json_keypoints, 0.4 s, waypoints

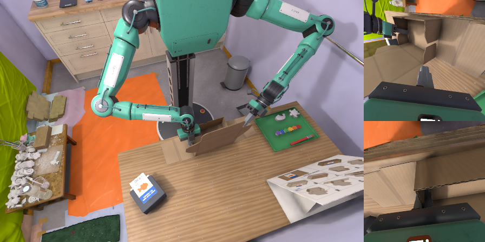R 490 -120 17, 31 1 -95, -2 100 0, 3. L 510 162 120, 30 -70 -64, 12 70 -71, 0. Base. Camera 874 -264 896, -52 14 -84, 30 95 -3
{"right": {"points": [453.0, -121.1, 131.2, 490.7, -131.2, 17.1, 490.2, -108.6, 17.2]}, "left": {"points": [474.0, 246.5, 197.4, 511.5, 169.1, 113.1, 509.1, 155.1, 127.3]}, "base": [0.0, 0.0, 0.000]}

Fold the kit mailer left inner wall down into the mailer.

{"right": {"points": [453.8, -122.5, 119.0, 489.5, -131.7, 4.4, 489.2, -111.7, 4.4]}, "left": {"points": [534.2, 233.8, 221.0, 577.2, 157.1, 138.7, 574.4, 142.9, 153.0]}}
